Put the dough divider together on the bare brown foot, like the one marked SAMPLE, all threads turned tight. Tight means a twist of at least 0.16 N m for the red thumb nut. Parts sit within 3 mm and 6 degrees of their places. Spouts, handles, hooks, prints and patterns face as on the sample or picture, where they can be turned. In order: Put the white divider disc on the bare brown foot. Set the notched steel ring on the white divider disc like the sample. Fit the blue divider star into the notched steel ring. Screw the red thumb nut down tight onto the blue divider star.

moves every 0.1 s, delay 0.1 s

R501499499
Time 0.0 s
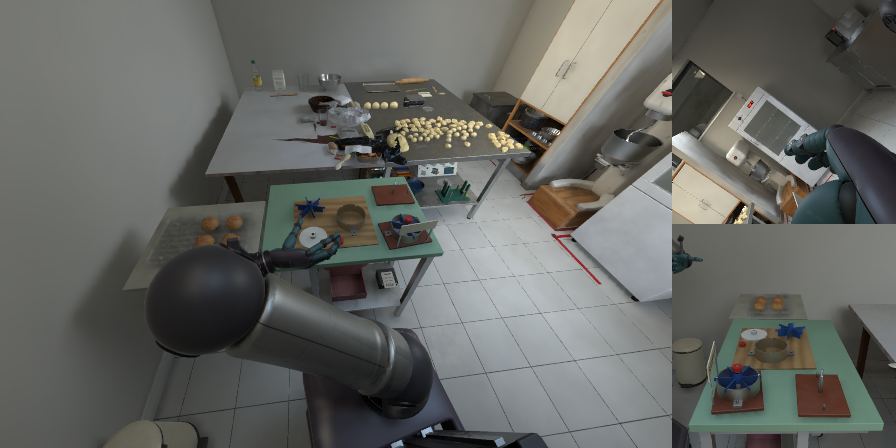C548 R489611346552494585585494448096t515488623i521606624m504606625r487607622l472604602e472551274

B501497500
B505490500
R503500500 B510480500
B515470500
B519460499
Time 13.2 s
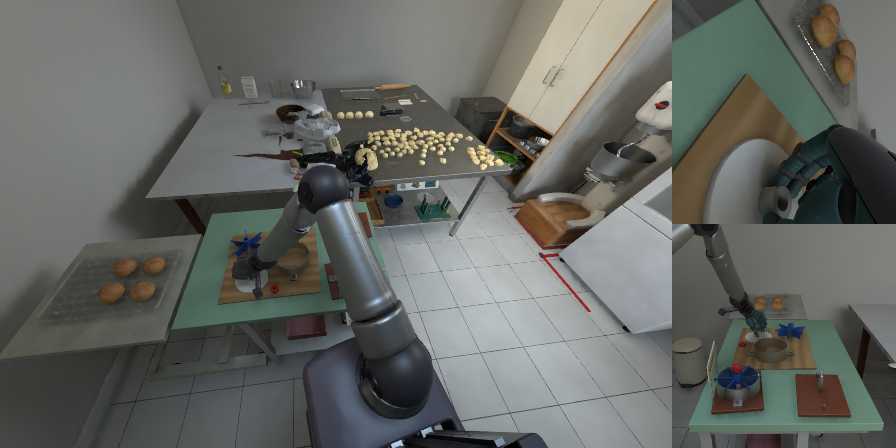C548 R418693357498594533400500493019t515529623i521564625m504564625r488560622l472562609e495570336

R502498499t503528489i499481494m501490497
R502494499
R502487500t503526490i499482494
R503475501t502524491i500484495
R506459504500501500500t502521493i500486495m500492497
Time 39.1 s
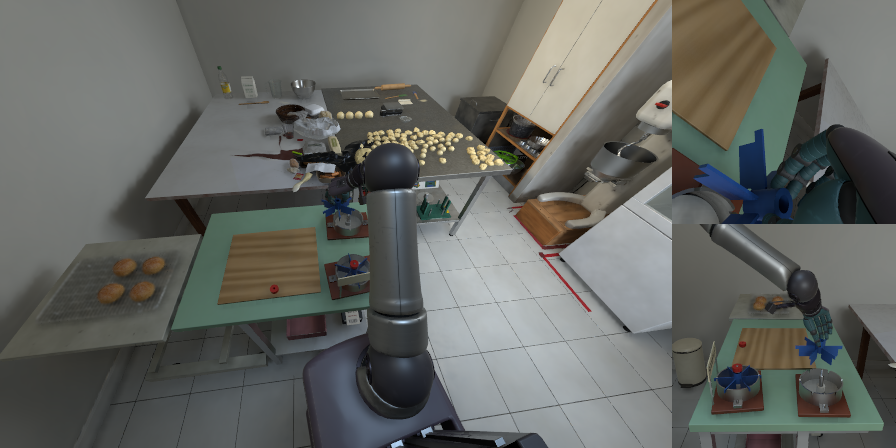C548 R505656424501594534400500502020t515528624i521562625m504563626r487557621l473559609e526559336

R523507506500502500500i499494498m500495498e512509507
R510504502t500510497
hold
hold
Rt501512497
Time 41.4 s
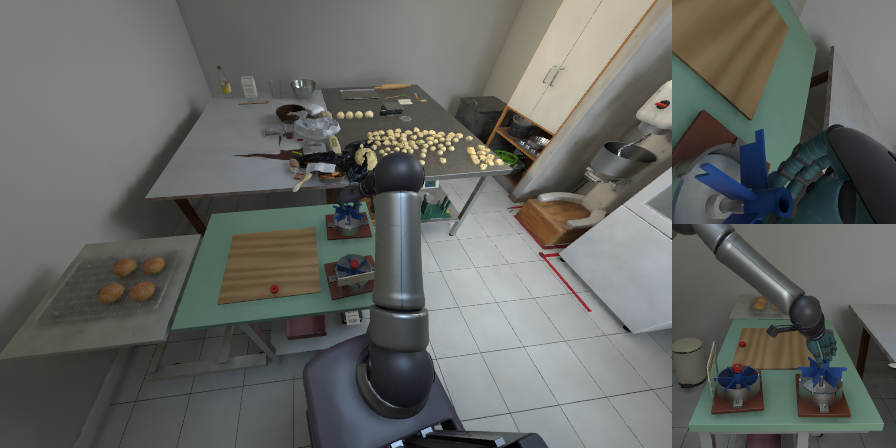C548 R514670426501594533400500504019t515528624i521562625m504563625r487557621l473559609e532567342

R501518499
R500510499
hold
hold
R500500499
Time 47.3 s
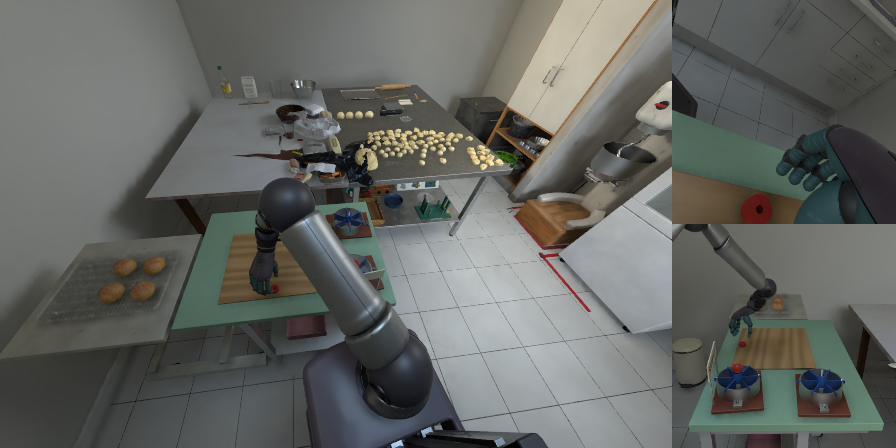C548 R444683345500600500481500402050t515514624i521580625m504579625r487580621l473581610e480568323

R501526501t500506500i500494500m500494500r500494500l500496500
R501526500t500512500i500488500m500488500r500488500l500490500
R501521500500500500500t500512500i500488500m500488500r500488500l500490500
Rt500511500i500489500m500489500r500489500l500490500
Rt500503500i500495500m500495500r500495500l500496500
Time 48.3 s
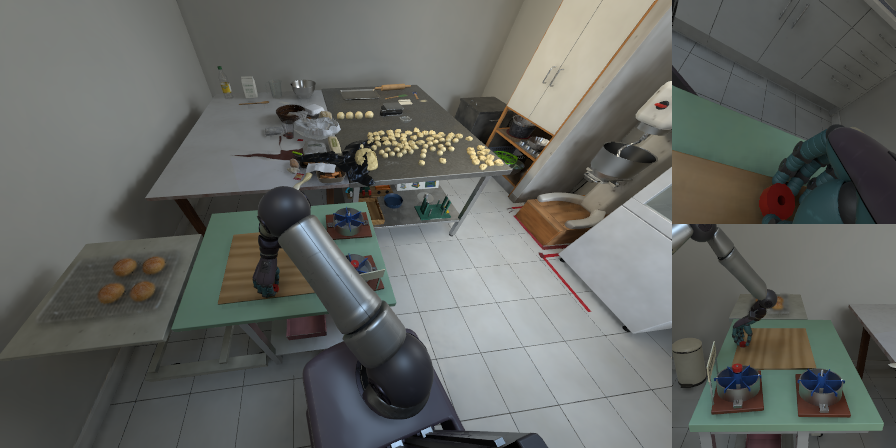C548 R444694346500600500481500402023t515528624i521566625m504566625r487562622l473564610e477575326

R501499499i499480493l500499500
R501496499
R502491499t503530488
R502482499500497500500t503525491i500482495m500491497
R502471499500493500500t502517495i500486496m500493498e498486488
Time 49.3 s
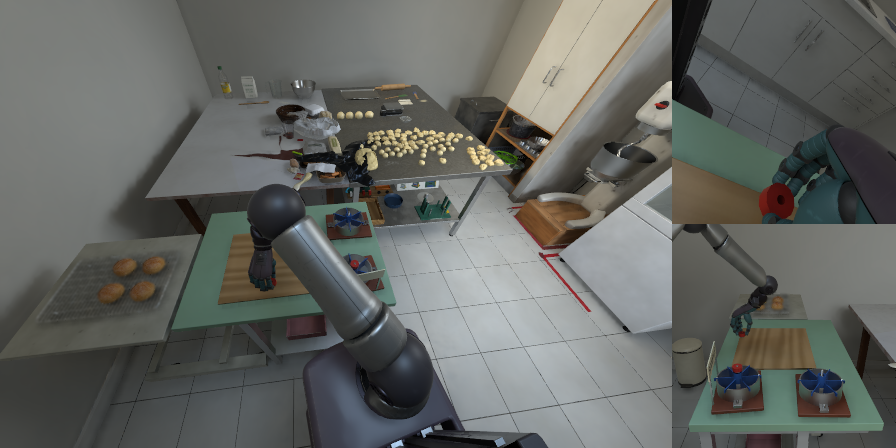C548 R444679346500600500498500400023t515528624i521567626m504566625r487560622l473563610e475568319

R501455500500477500500t502524492i499485495
R501455499500477500500t502525492i499484495m501492497e495488480
R501456499500477499500t502522492i499485495m500493497e495489478
R501457499500478499500t501520494i499486496e496490480
R501460499500480500500t501519494i499487496m500494498
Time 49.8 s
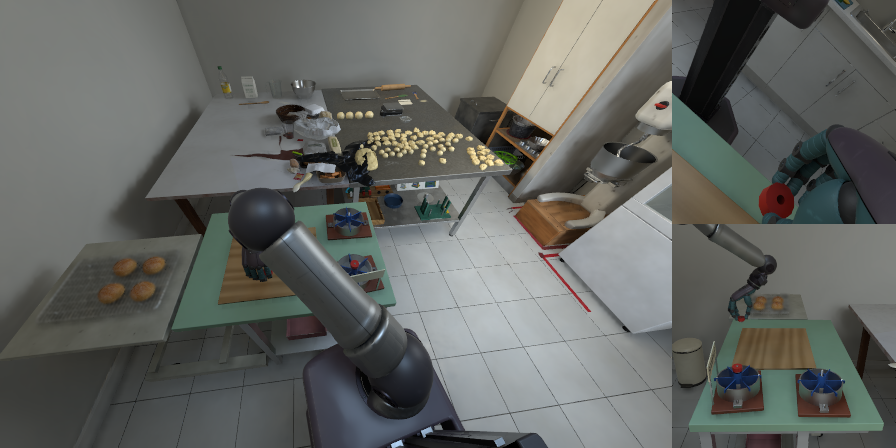C548 R444661346500600500530500405023t515528624i521566626m504565625r487560622l473563610e473563309

R501466499500483500500t501517495i499488496
R502475500500487500500
R501484500
R501492499500496500500
hold
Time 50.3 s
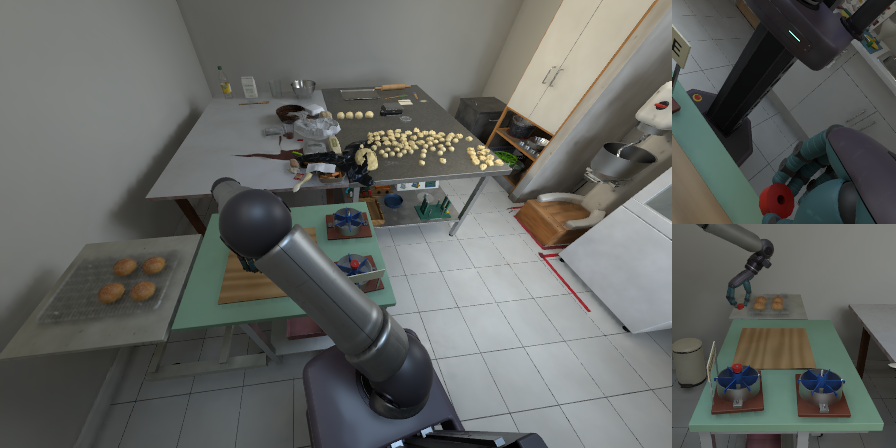C548 R444649346500600500551500414023t515528624i521567625m504566625r487560622l473563610e473559304

Rt501519494i500487496
Ri500486496
hold
hold
Rm501493497 B499495500
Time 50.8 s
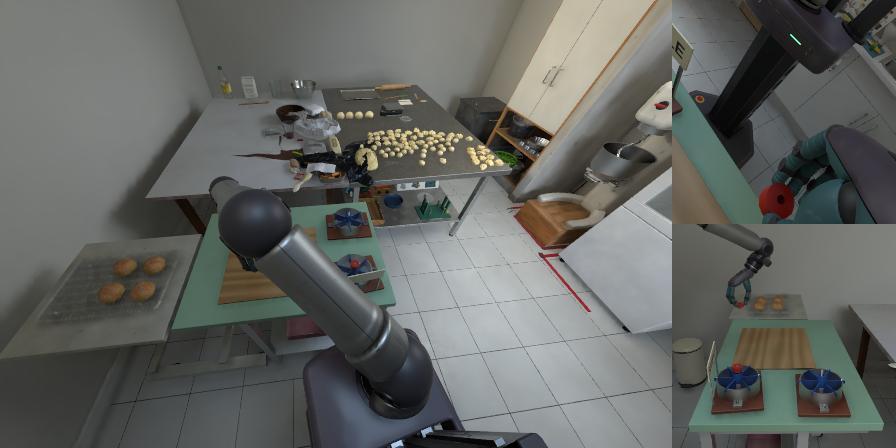C548 R444648346500600500552500415023t515528624i522567625m504566625r487560622l473563610e473559304

B498486500
R503499500500500500500 B496475500
B494466500
B492457500
B492450500
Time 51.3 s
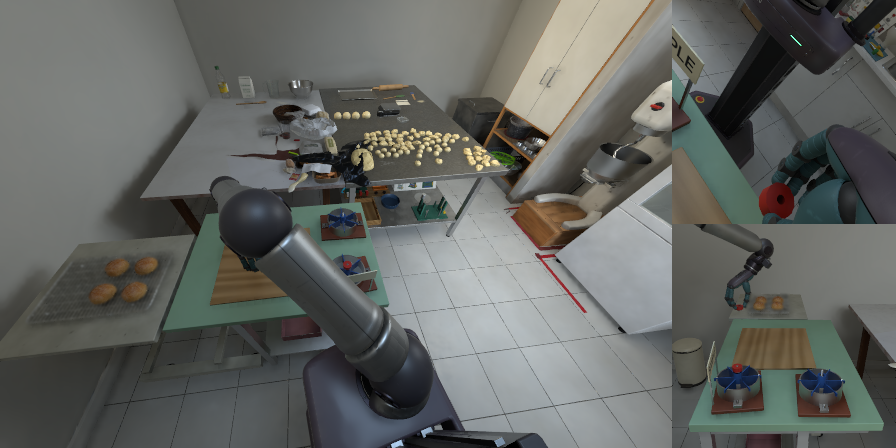C548 R445648346500600500552500415023t515528624i522566625m504566625r487560622l473563610e474558304

B491443500
Rt502520494 B490439499
B489435499
B489433500
R501499499 B489433500
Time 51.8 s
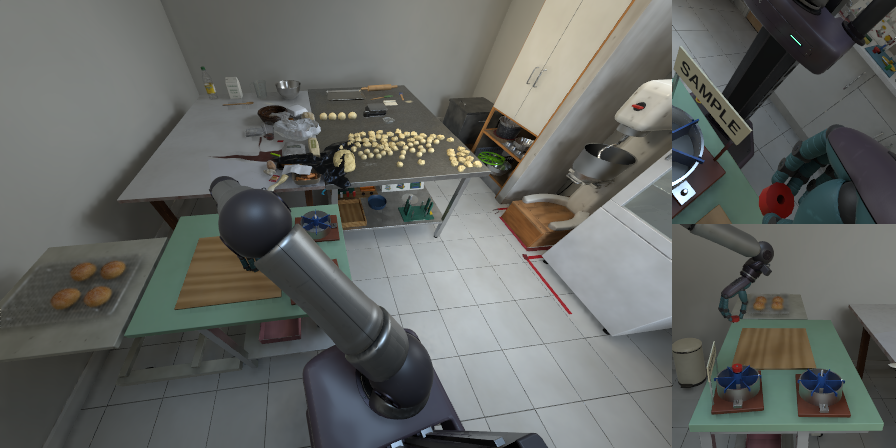C548 R444648346500600500552500415023t515528624i522567625m504566625r487560622l473563610e474559304

B489434500
B489437500
B490441500
B491447499
B492453499
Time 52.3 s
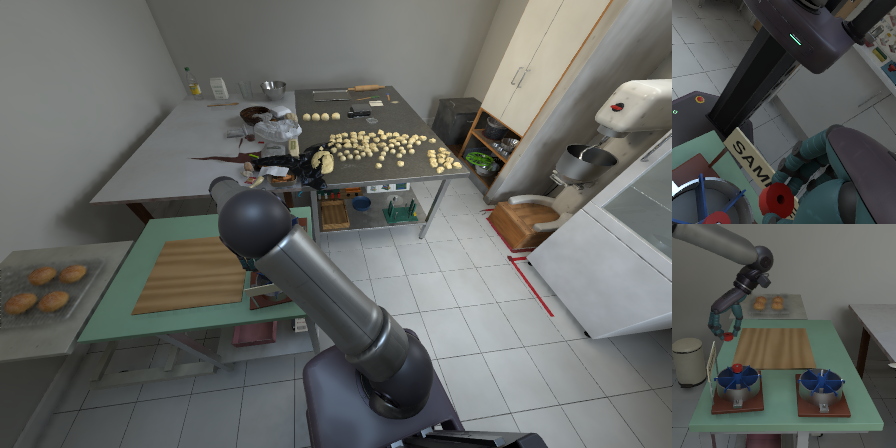C548 R444648346500600500552500415023t515528624i522567625m504566625r487560622l473563610e473559304

B493461500
B495470500
B497480500
B499490500
B502497500
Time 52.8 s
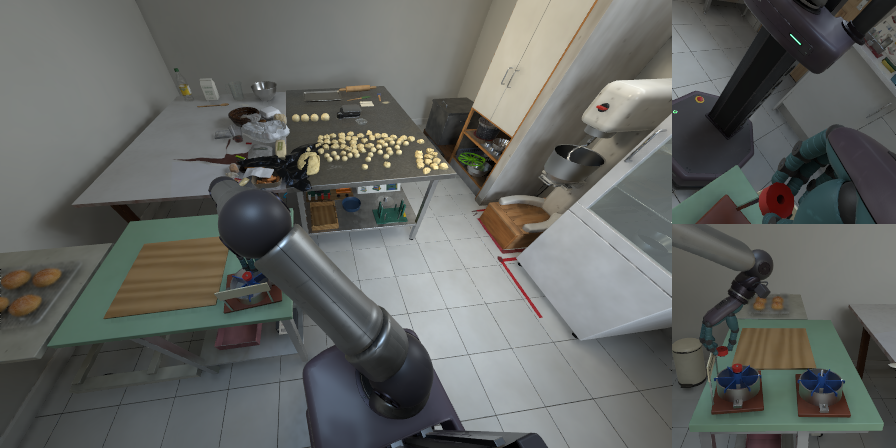C548 R443648346500600500552500415023t515528624i522567625m504566625r487560622l473563610e472559304

B509498500
B519495500
B529491500
B538488500
B546486500
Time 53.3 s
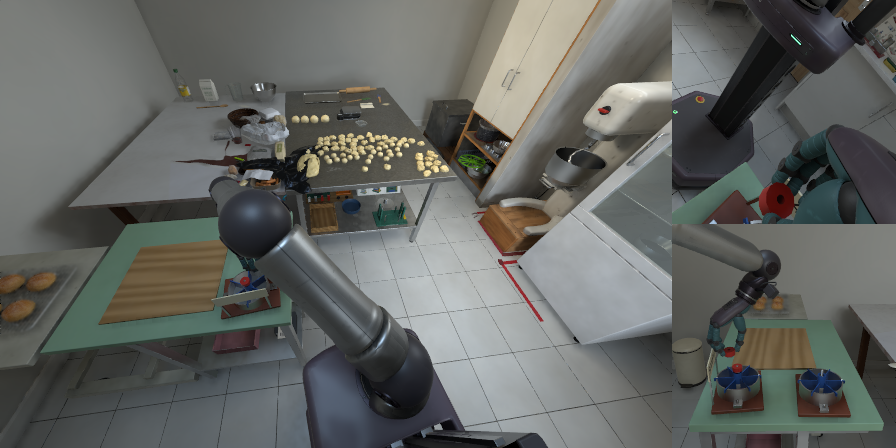C547 R444648346500600500552500415023t515528624i522567625m504566625r487560622l473563610e473559305

B552485500
B557483500
B561482501
B564481501
B565481500
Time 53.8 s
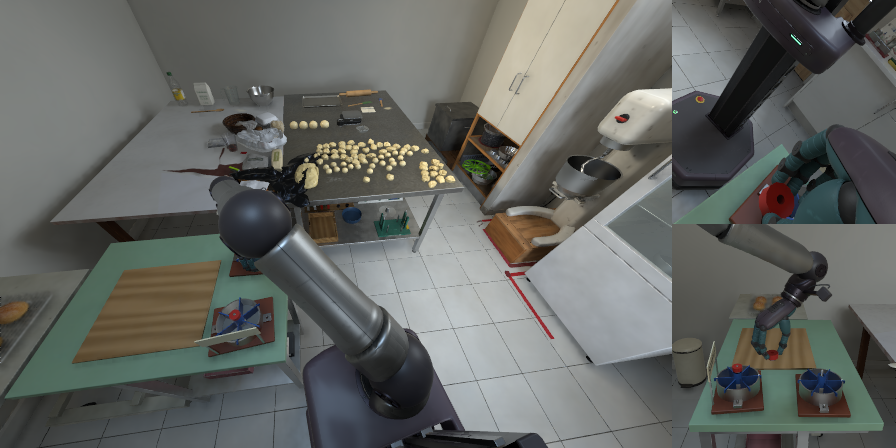C548 R444648346500600500552500415023t515528624i522567625m504566625r487560622l473563610e473559305

B565481500
B564482500
B561482500
B556483500
B550485500
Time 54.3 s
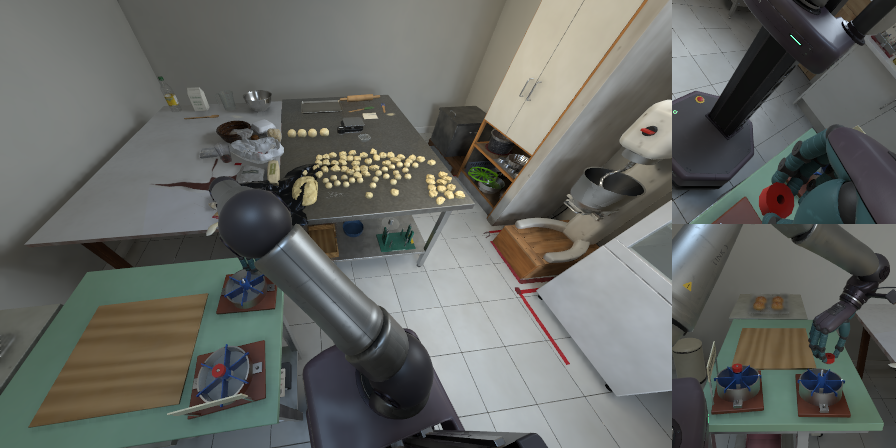C548 R444648346500600500552500415023t515528624i522567625m504566625r487560622l473563610e473559304

B544488500
Rt503520494 B536490500
B527492500
B518494500
B509497500
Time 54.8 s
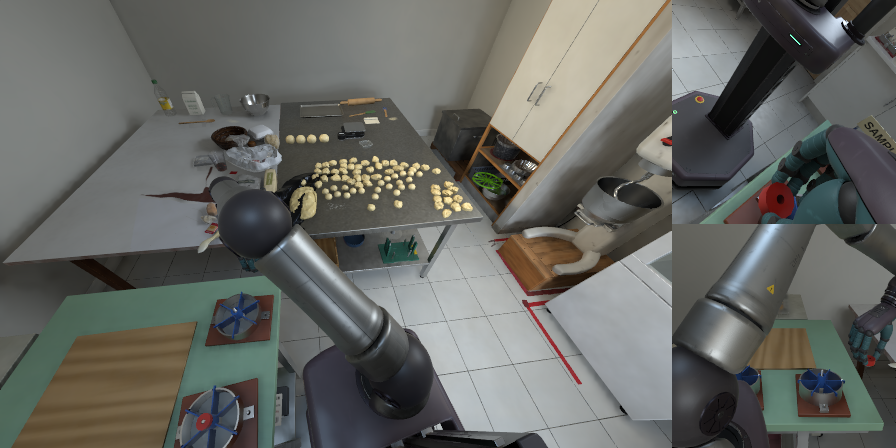C548 R444648345500600500552500415023t516528624i522567625m504565625r487560622l473563610e474559303

hold
hold
hold
hold
R499501497500498500500
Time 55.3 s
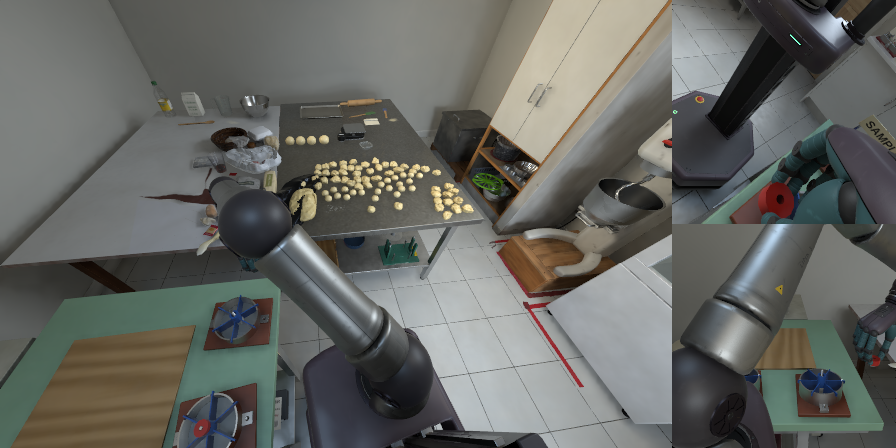C548 R444648346500600500552500415023t516528624i522567625m504565625r487560622l473563610e473559304

R495503491500495500500e491504491
R487508482500489500500e484507483
R481512475500483500500e477511475
R476515469500479500500e473514468
R473517466500476500500e470518462
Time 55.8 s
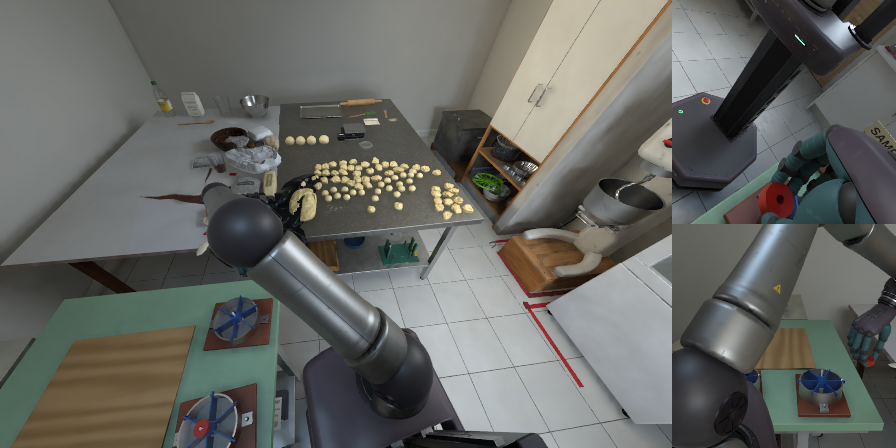C548 R440650342500600500560500420023t516528624i522567625m504565625r487560622l473563610e469560300

R471518464500475500500e469521457
R470519463500474500500e470524455
R470519462500474500500e474524456
R471520463500475500500e477526457
R474521466500477500500e481525461
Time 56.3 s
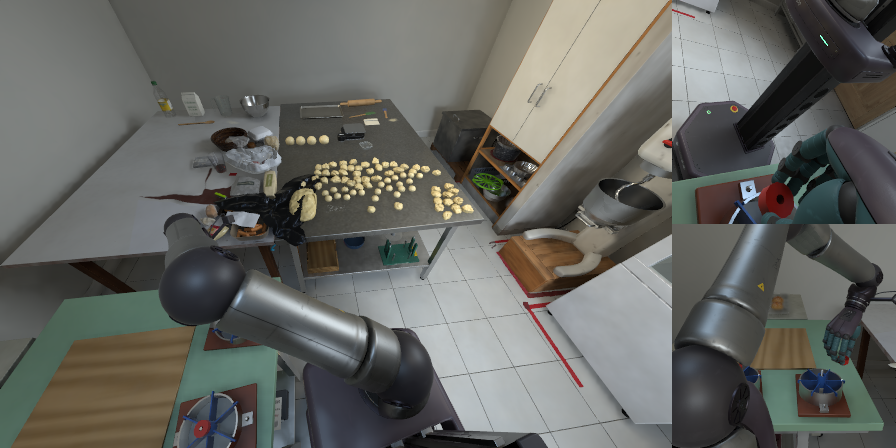C548 R429658328501600499584499445023t516528624i522567625m504565625r487560622l473563610e458568283

R478522470500480500500e483526465
R485521478500486500500e487523474
R491518487500491500500e490520482
R497512494
hold
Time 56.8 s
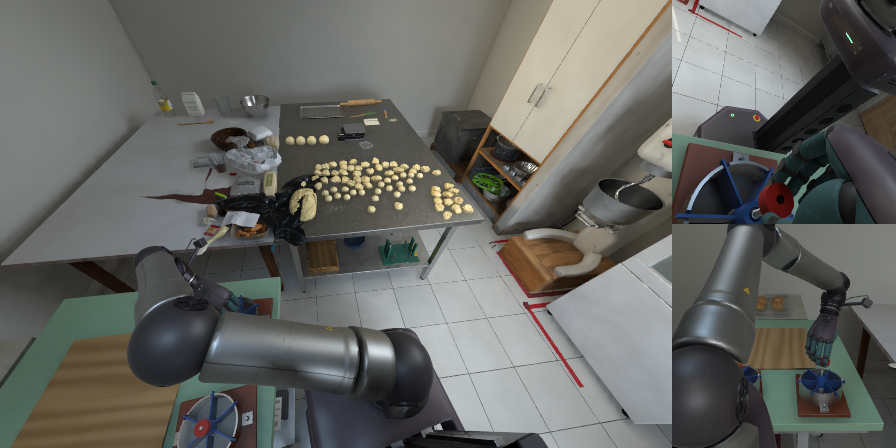C547 R420667317501600500595499468023t516528624i522567625m504565625r487560622l473563610e452578270

hold
Rt501520494i498485496
hold
hold
R501502499
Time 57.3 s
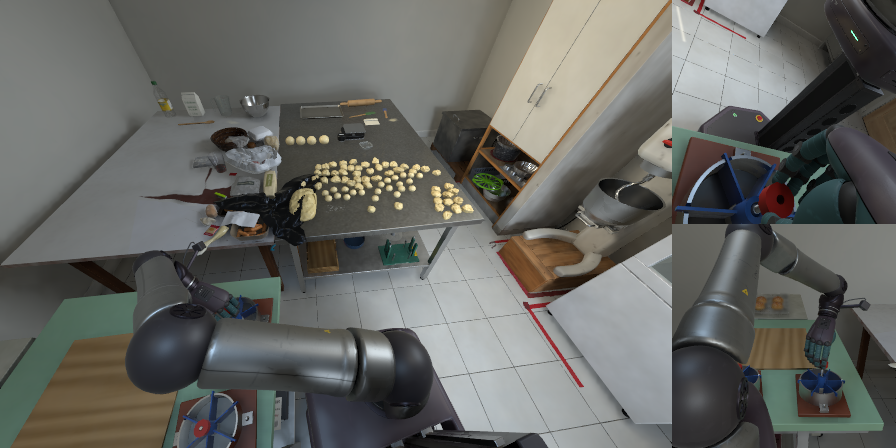C548 R420668316501600500595499470023t516528624i521567626m504565625r487560622l473563610e451579269

R501505499
R501508499t500519494i500486495m500494498
R501510499
R501510499
R501510499
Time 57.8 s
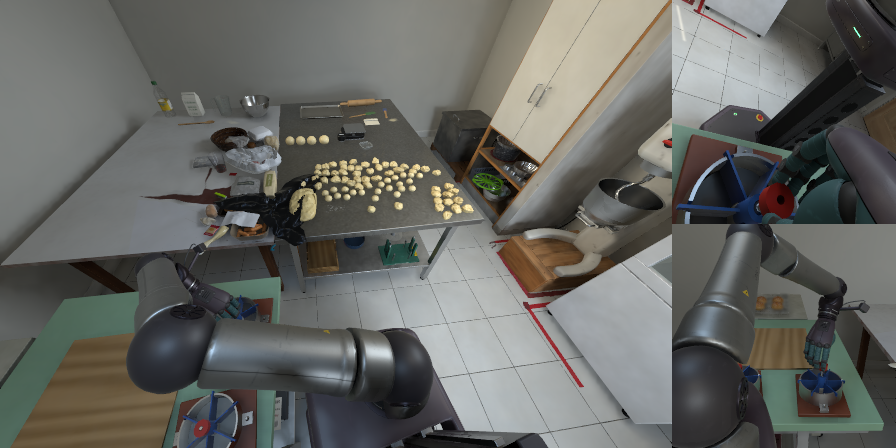C548 R419671316501600500595499470023t515528624i521566625m504565625r487560622l473563610e450580269

R501507500
R501505500t502521494i499485496m501493498
hold
R501501499
Rt502521493i499484495
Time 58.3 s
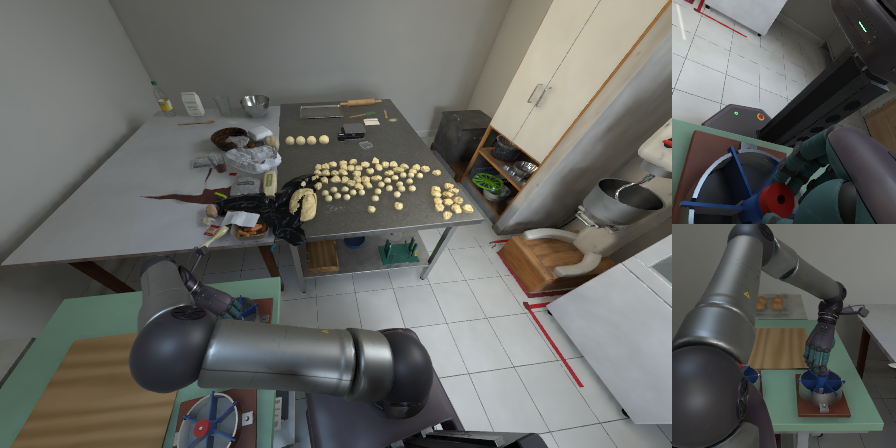C548 R419674316501600500595499470023t515528624i521567626m504566625r487560622l473563610e449582270

Rt502523492i499483494m500492497
Rt502525491i499482494m500491497
Rt502526491
R501501499501506501500
R502501499501518501500t503525491
R502501500500534501500
R502501500500550501500t503524492i499483495m501492497
R502501500500562501500
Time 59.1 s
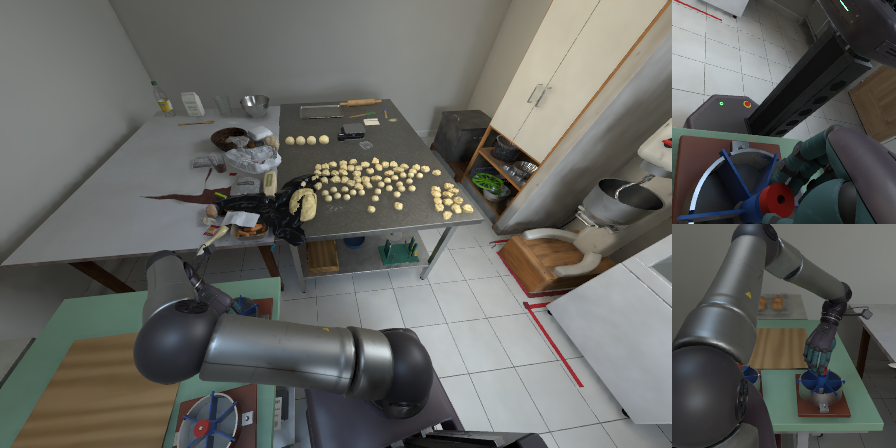C548 R419674317500600500586500449022t515528624i521566625m504565625r487560622l473563610e450582272

R502501500500569501500t502523492
R502501500500571501500
R502501499499572500500t502522493i499484495m500493498
R502501499499572500500
R502501499499573500500
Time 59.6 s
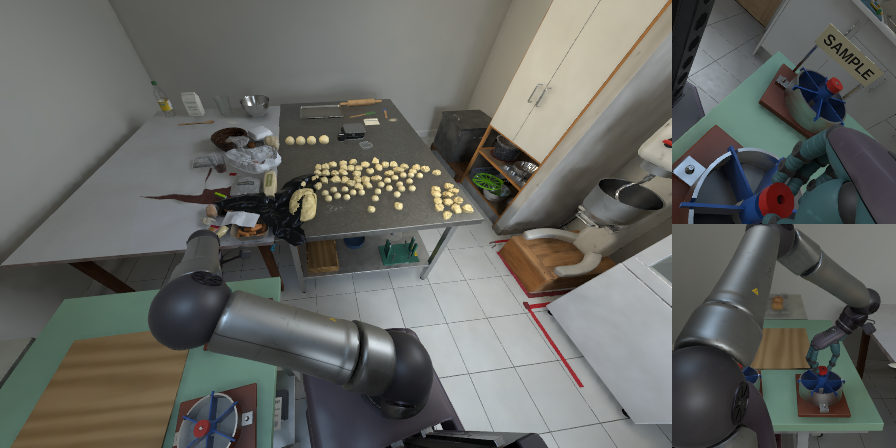C548 R420674316500600501510501401023t515528624i522566625m504565625r487560622l473563610e453577280

R502501499500573501500t503522493
R501501499500573501500i498485495e516471478
R501501499500573501500
R501501499500572500500
R502501499500572500500e519476461
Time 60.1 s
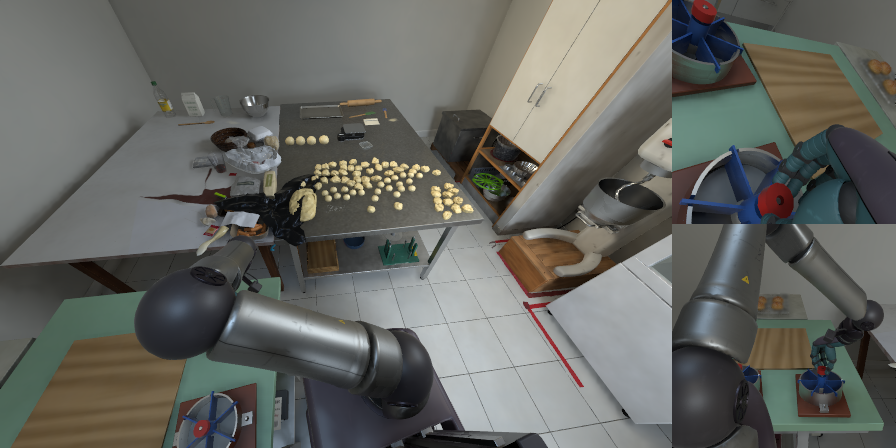C548 R419674316500600500421500438023t516527624i521566625m504564625r487560622l473563610e459565275

R502501499500572500500
R502501499500573501500e519484452
R502501499500573501500
R502501499500573501500e518490458
R501501499500572500500t500523492m500496498
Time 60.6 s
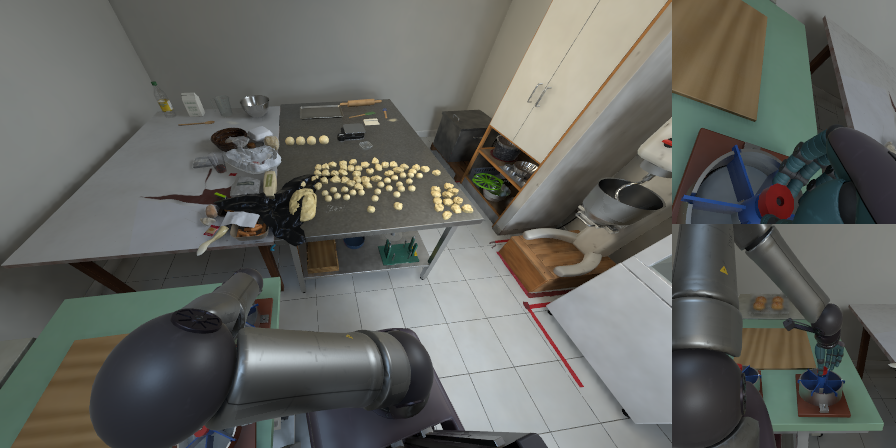C547 R419674316500600500405500533023t516527624i520565625m504564625r487560622l473563610e467556259

R501501500500572501500
R501501500500572501500e504495504
R501501500500573500500t503527491i500485495m501494498
R502500500500573500500t505529490i500485495
R502501500500573499500t506530489i500485495m501493498
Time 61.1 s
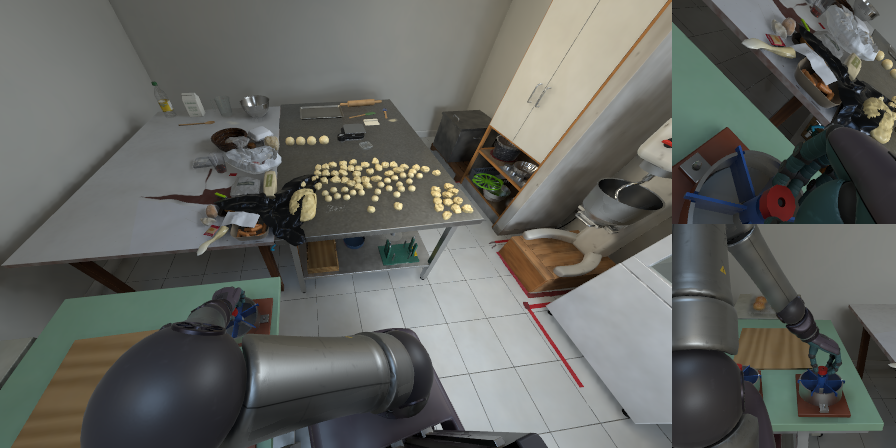C547 R419674317499600500476500597023t513526624i521564625m504564625r487560622l473563610e471553255

R502501499500572500500
R502501499499572500500t506528490
R501501500499572500500t506527491
R501501500499572500500
R501501500499572500500t505525492i499486496m500493498
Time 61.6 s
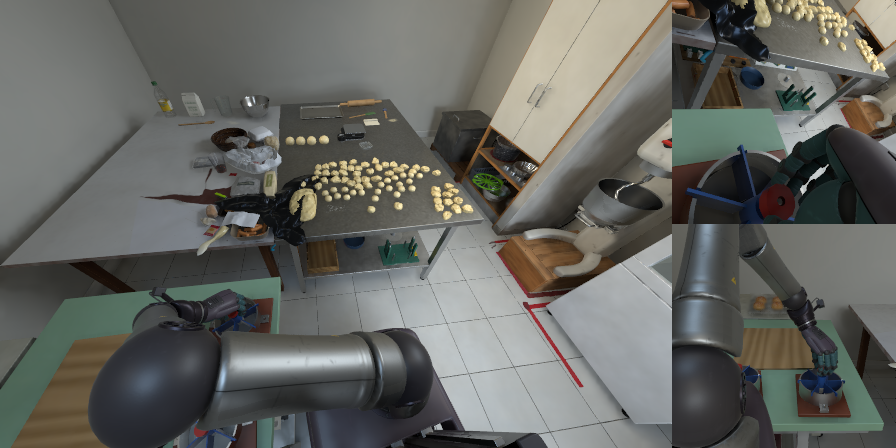C547 R419674317499600501569500572023t514527624i522565625m504565625r487560622l473563610e461563259

R501501500499572500500t505524492
R501501500499572500500
R501501500499565500500t502512497i499493498m500497499
R501501500499553500500t499500500i500499500m500499500
R501501500499536500500t500498500i500502500m500502500r500502500l500502500
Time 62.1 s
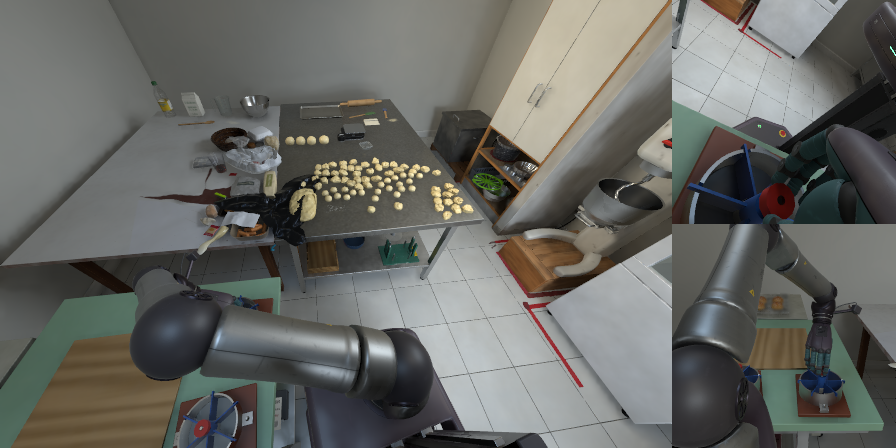C548 R420674316500600501599500484024t514527624i522566626m504566625r487560622l473563610e453575272

R501501500499521500500t500496500i500504500m500504500r500505500l500505500
Rt501493500i500507500m500508500r500513500l500513500
Rt501494500i499507499r500510500
Rt501497501i499503500m500504500r500508500
Rt501500500m500500499
